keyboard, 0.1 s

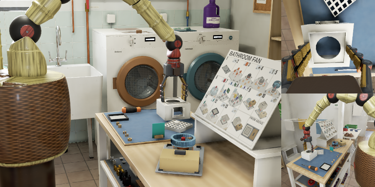R 163 508 1959, 1 100 0, -96 1 -28, 97. Base. Camera 616, 0 24 97, 100 0 0

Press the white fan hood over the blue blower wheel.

> r2 x12
